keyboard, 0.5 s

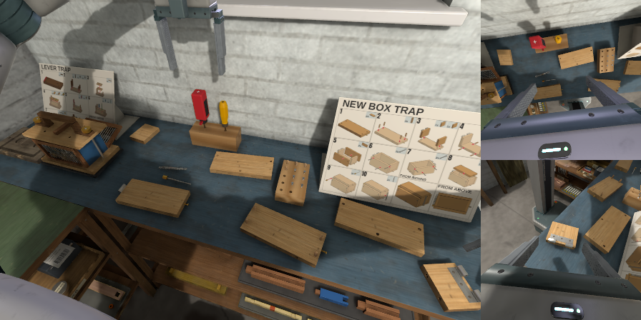R 535 568 195, -71 70 -13, -18 0 98, 113. L -124 260 612, 0 100 0, 96 0 -29, 128. Base. Camera 636, -3 70 71, 100 4 0

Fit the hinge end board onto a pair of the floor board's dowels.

R> a56 s4 k1 e7 j8
